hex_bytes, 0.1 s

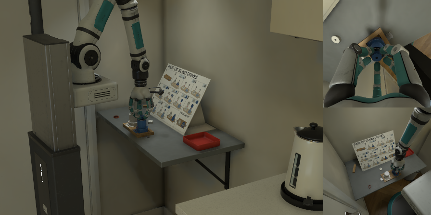R -103 696 2018, 0 100 0, -87 0 -49, 34, tips 0 -25 146, 23 -8 147, 15 20 146, -14 20 146, -23 -8 147. Base. Camera 792, 0 31 95, 100 1 0

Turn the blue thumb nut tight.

800800800800800800C98800800800800800800800800800800800800800800800800800800
